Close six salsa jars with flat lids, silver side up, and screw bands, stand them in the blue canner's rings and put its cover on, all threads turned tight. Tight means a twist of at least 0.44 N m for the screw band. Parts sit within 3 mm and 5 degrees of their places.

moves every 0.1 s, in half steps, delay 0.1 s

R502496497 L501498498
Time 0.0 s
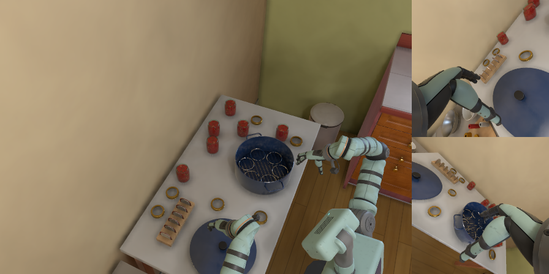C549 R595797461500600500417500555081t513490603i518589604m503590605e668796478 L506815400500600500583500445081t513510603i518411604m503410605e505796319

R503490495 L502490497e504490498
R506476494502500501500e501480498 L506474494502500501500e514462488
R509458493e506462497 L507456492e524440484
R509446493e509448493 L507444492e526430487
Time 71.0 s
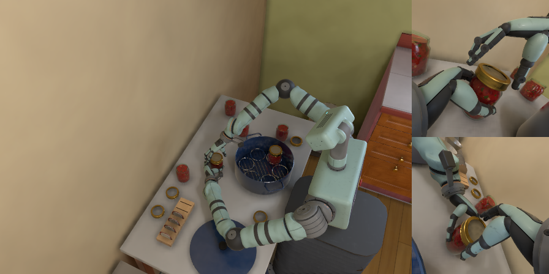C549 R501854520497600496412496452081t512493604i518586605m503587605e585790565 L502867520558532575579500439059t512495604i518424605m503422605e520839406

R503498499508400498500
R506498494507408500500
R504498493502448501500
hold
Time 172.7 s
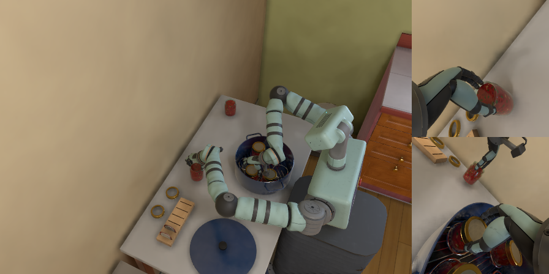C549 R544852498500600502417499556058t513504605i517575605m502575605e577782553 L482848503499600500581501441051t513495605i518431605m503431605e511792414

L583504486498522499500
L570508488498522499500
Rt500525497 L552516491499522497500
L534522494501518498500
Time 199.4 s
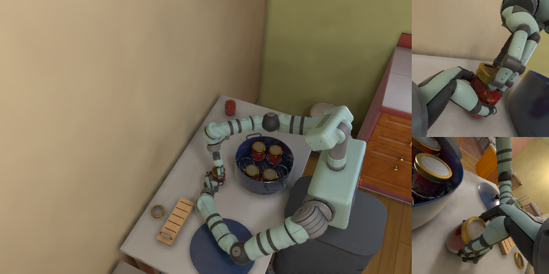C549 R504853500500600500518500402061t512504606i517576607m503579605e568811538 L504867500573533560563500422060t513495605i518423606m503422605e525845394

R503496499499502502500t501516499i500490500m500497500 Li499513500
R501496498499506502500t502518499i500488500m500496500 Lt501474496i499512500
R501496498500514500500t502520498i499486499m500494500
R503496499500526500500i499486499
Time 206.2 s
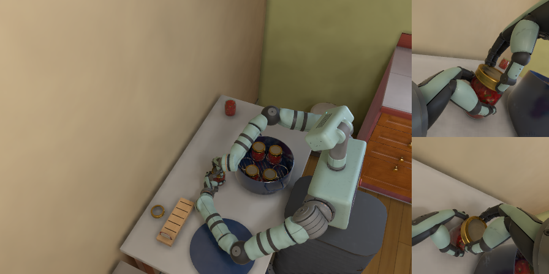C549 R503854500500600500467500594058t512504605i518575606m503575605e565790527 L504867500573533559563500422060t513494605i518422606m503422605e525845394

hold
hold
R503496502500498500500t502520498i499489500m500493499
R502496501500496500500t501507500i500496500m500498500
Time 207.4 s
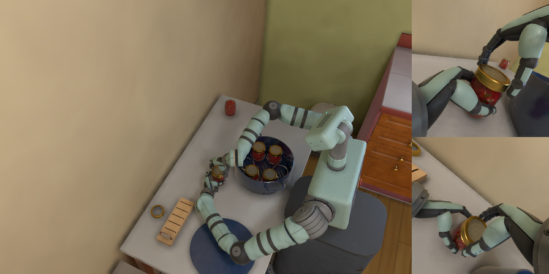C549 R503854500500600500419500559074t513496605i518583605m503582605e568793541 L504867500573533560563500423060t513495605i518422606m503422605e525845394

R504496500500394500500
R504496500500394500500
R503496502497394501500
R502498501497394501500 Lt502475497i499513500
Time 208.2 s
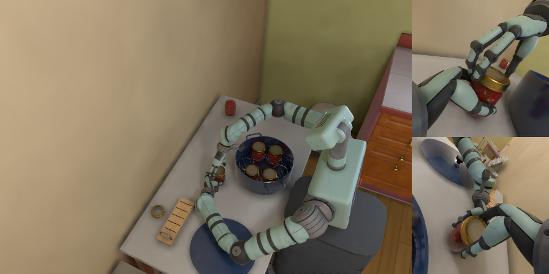C549 R504854501500600500452500412077t513494604i518584605m503583605e577810556 L504867500573534560563500423060t513495605i518423606m503422605e525845394

R503498499500394500500
R504496498502400501500
R504496498502438501500
R505496499502478501500
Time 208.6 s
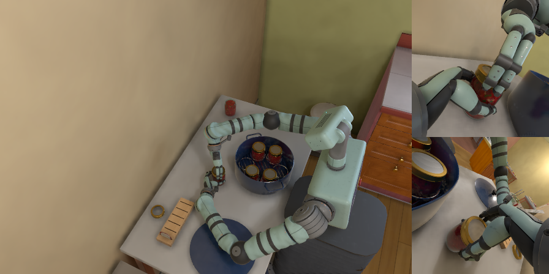C549 R504854500499600499514499401077t513494604i518584605m503583605e569811542 L504867500573533560563500423060t513495605i518423606m503422605e525845394

hold
R505498503
Rt500503500i499497500m500497500 Lt501470495i499516500m501512499
R503496499500504500500t500509500i499492500m500492500 Lt502460490i499524499m501516499
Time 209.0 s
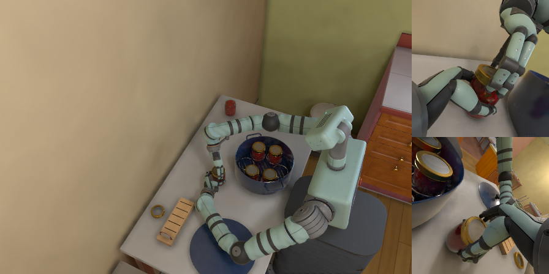C549 R504854500499600500518500402075t513495605i518583606m503583605e568811538 L504867500573534560563500423060t513495605i517423606m503422605e525845394

R502496501500510500500t500512500i500489500m500488500 Lt503458489i500525499
R503498502500522500500t500511500i500489500m500488500 Lt503456487i500527497m501519498
R504498500500536500500t500505500i500497500m500499500
R503496502500562500500t502521499i499488500m500495499
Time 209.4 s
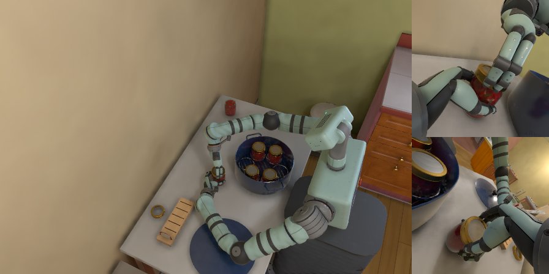C549 R503854500499600500502500400060t512502604i518575605m503575606e570812544 L504867500573533559563500422059t513494605i518423606m503422605e525845394

R503498502500588500500t503538494i499478498m501489498e543496576 Lt502459489i499525498m500518498
R504498500499600502500t504541492i499473497m501486498 Lt502463491i499522498m500516498
R504498500499604502500t504542489i499470495m500483497 Lt501468493i499518499m500515498
R503498499497602501500m500483497 Lt501471495i499516500m501513499
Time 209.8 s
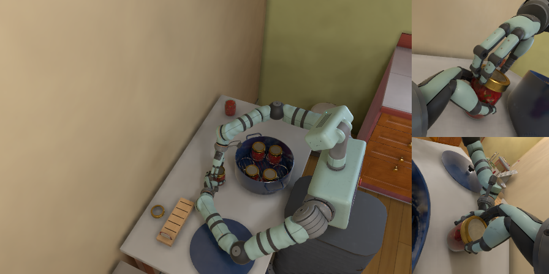C549 R504854501500600501436501423057t512505605i518575605m503575605e579807558 L504867500573534559563500422059t513494605i518423606m503422605e525845394

R501498498497602501500 Lt501473496i500515500
R501498498497602501500 Lt501475496i500514500m501512499
R501496498499602502500 Li500513500
R501496498500602500500 Lt501470495i499517500m500513499
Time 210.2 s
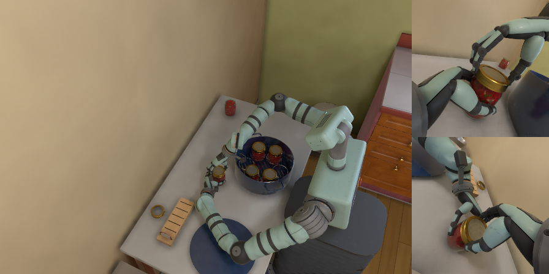C549 R504854500500600500402500479057t512505605i518575605m503575605e579799559 L504867500573534559563500422060t513495604i518423606m503422605e525845394

R501496498499600502500t504537492i499473496m501486498 L503496499t502465492i499521499m500515498
R503496499499584502500t503529495i499479498m501488498 Lt503461490i499523498m500517498
R502496501500568500500t504529496i498480498m500489499
R502496501500562500500
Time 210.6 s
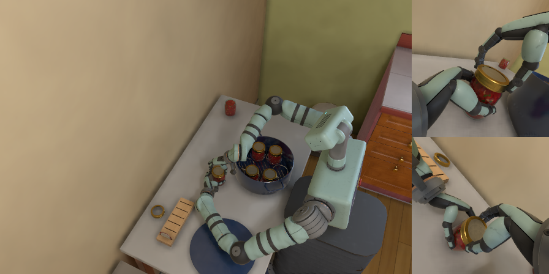C549 R503854500500600500413500550057t509504604i519574605m504575605e570792545 L504867500573533559563500422059t513494604i518423606m503422605e525845394

R503496502500560500500t509532495i497479498m499488499 Lt503463491m501516498
R503496502500546500500t513541490i497474496m499484497 Lt503465492i499521499
R503496502500532500500t517543489i497473495 Lt503467493i499520499m500515498
R503496502500494500500t519543489m499483497 L503496502500500500500t503467494
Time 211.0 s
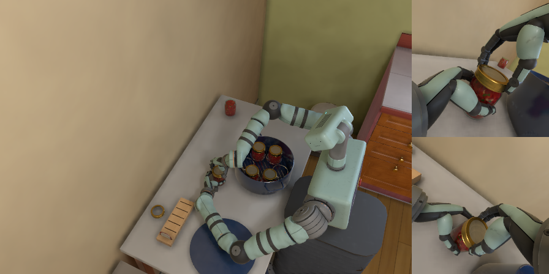C549 R503854500499600500433499574056t503505603i521572606m505575605e567790537 L504867500575534558561500421059t512494604i518423606m504422605e524845395

Rt521543489
hold
hold
Rt517544488i496473495m499485497
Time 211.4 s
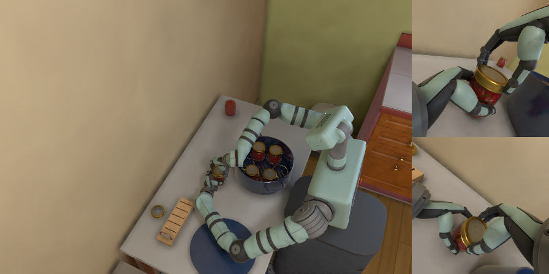C549 R503854500499600500427499569057t508504604i520573606m504574605e568790539 L504867501576533556560499420059t511494604i518423606m503422605e524845395

Rt518540491i496476497m498486498 L501498498t503476497i499513500m500510499
Rt519535493i495479497m498488498 L501498498t501493500i500504500m500503500
Rt519532494i496481497m499489498 L498496496t500501500i500499500m500499500
Rt517531495i496482498m500490499 L480496483t500501500i500499500m500499500
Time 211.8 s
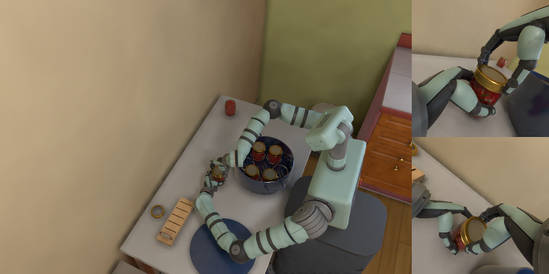C549 R503854500499600500427500569057t521504605i517574605m502572605e568790539 L504867500576533556560499420061t511495604i518422605m503422605e524845395

R503492499t504529496m501493499 L459492467500498504500t501502500i500498500m500498500
R503472499500500500500t493527497 L442486449500506516500t500502500i500498500m500498500e495492504
R504448500500492500500t488525497 L428482437500516532500t500506500i500494500m500494500e492490518
R510420503499478502500t488526497i501482499m502495499 L427478427498526547500t501512500i500491499m500491500e481474524
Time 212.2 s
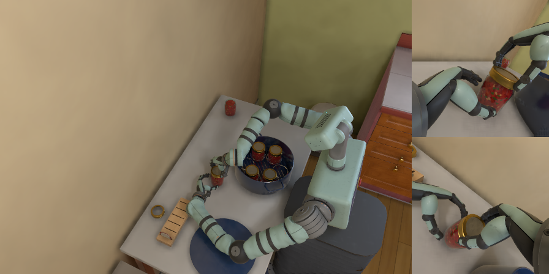C549 R503849500500600500426500567056t525505604i515575605m501572605e569787540 L491865489573543553556507417069t511499604i518418605m503418605e523843395

R518398508500464500500 L433474421497532556500t501509500m500493500
R529390514500450500500 L437468414496534558500t501503500i499499500m500498500
R540398519500440500500t496526497i501482499m502492499 L440466409496534558500i499502501m500502500
R550416525500434500500 L443466408494532557500i500503501m500503500e477452512
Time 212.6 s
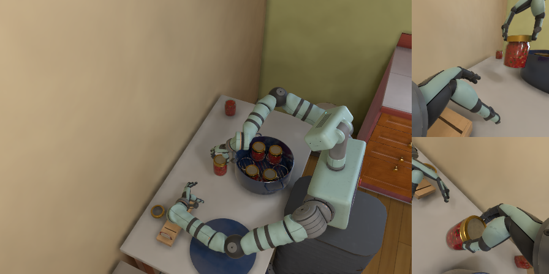C549 R508828503499600500407499537057t517505605i517575605m502574605e578779553 L476861470559572535528522407081t512507604i518413605m503412605e518833397

R561436531500430500500 L444466407494530554500
R570458534498430499500 L447466404495530553500
R575472537498432499500 L448466402495530553500i500501500
R575482537500432500500 L450470403494530554500
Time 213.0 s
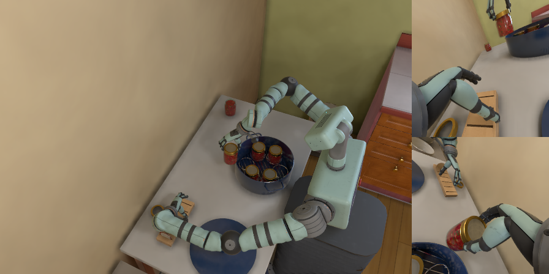C549 R522819510499600499401499486058t515504605i518575605m503574605e594783571 L462855448532592522497524403080t512507604i518415606m503414605e514823396

R570490534500430500500t499526497 L451474406492532558500
R563498530501430498500 L455480415493532559500
R553504524499432497500 L462488427494532557500
R541508517498436499500 L469498442493528552500
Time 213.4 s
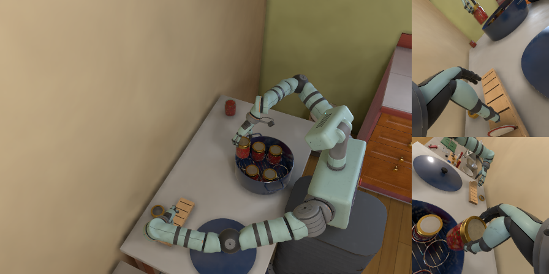C549 R536819517500600500421500439058t514504605i518575605m503574605e607790580 L450852429495599514466512407080t512507604i518415605m503414605e513816392

R530512513500444500500 L477506461494522543500
R518512508501458498500 L487512479495514527500
R508510502499474497500 L493512491497506512500
R503502499498488499500 L499506497
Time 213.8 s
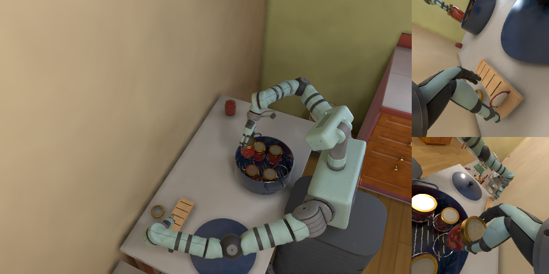C549 R539822519500600500443500418058t513504605i518575605m503574605e608795581 L446854424476596513454500411080t512507604i518415605m503414605e514817388

R503498499 L504500500499500502500
R504496500
hold
hold
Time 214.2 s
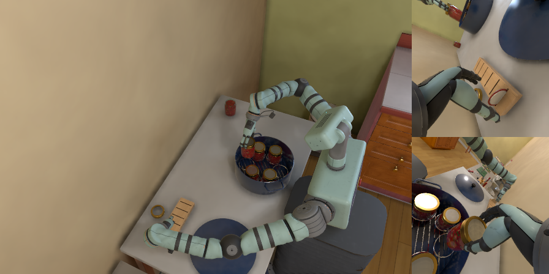C549 R540822519500600499446499416058t513504605i518575605m503574605e608796581 L445855424475596512454499411080t512507604i518415605m503414605e515818388

hold
R501496498
Rt499526497m502491499
L505494499
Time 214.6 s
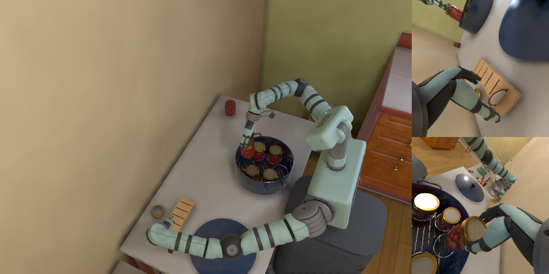C549 R539823518500600499446500416058t513504605i518575605m503574605e607796581 L445855424475596512454499411080t512507604i518415605m503414605e514818388

R503494499
hold
hold
R502498501 Lt500499500i500501500
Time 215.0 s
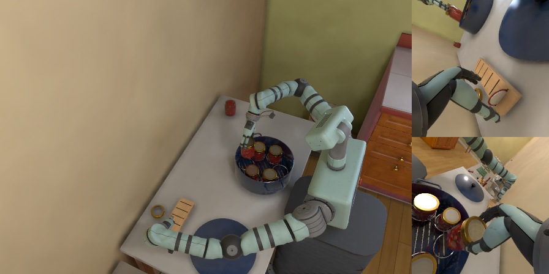C549 R539822518500600499446500416058t511504605i518575605m503574605e607796581 L445855423475596512454499411080t512507604i518415605m503414605e515818388

R503516502502500501500t502526497 Lt500493500i500506500m500506500
R503540502 Lt500488500i500511500m500511500
R503560502 Lt500488500i500511500m500511500
R503570502502500501500 Lt500489500i500511500m500512500
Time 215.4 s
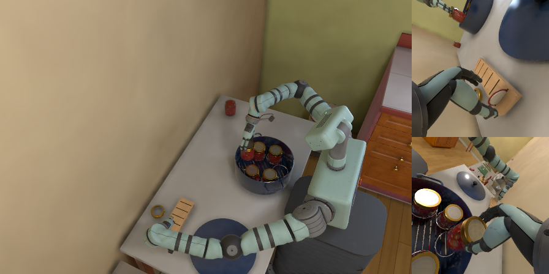C549 R539831519500600500446500416058t512504605i518575605m503574605e608802581 L445855423475596512454499411059t512496605i518426606m503424605e515818388

R503570502 Lt500488500i500511500m500512500
R503562502502498501500t503526497 Lt500488500i500511500m500512500
R504550500 Lt500489500i500511500m500512500
R504540500 Lt500495500i500506500m500506500
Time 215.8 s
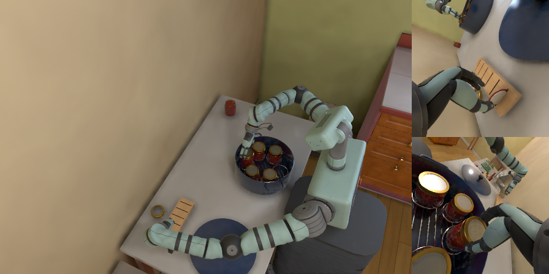C549 R539846519500600501446501416058t513504605i518575605m504574605e609810581 L445855423475596512454499411031t512482605i518439606m503439606e515818388

R503530502 Lt500497500i500504500m500505500
R502518501502500501500 Li500503499m500502499
R503506499 Lt501490498i500508498m500504499
Lt501498500i500502500m500501500
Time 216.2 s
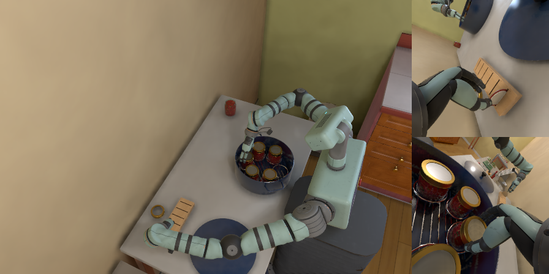C549 R539852519499600502446501416058t513504605i518575605m504574605e610813581 L445855423475596512454499411021t513478604i518445605m503444605e515818388

Li500498500
Lt500503501i500496501
R503500499t501520498i499487499m501493499 Lm500499500
R503498499t500507500i499496500m500498500
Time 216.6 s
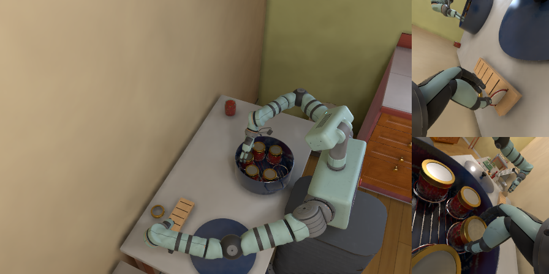C549 R539852519499600502446501416058t513504605i518574605m504574605e610813581 L445855423475596512454499411022t513478605i518443605m503444605e515818388

R502492501t500499500i500501500m500501500
R502474501t500499500i500501500m500501500
R503450502500504500500t500499500i500502500m500502500
R502426517500518500500t500499500i500502500m500503500
R498418538500534500500t500494500i500507500m500507500
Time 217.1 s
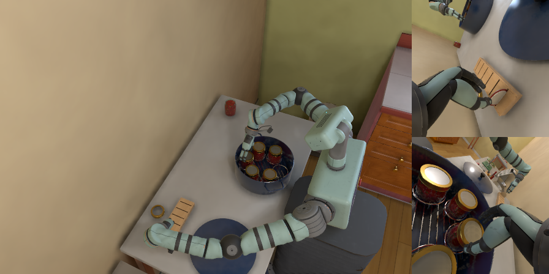C549 R539846520499600502445501416062t513502605i518576605m503576605e610810582 L445855424475596512454499411023t513478605i518443605m503443605e515818388

R493430570500544500500t500489499i500509500m500512500 L506496501
R488450600500546500500t500490499i500508500m500511500
R483472615497544501500i500506499
R483488620499542502500
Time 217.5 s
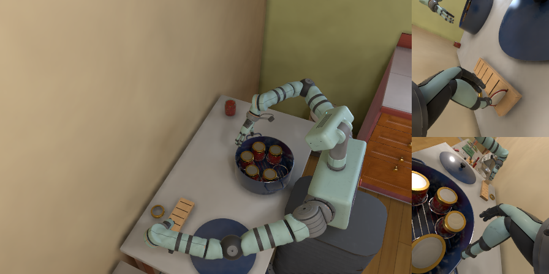C549 R537832534500600502423501436081t513492604i518586605m503587606e617799585 L446855423475596512454499411023t513478605i518443605m503443605e515818388

R485498621500538500500
R485506621502534501500
R486512619502532501500
R486516619502530501500
